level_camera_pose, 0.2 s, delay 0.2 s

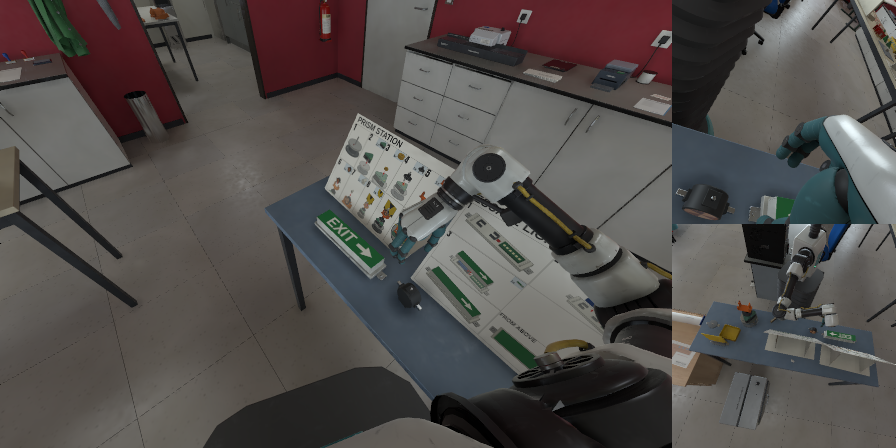R 176 477 339, -1 100 0, -93 -1 -36, 57, tips 15 11 124, 23 83 125, 6 83 126, -10 40 66, -22 39 60. Base. Camera 674, 0 75 66, 100 0 0
R544619335499600500407499464057t500500500i500500500m500500500r500500500l500500500 B500500500

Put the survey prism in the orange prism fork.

R549637331500600500412500452057i500499500
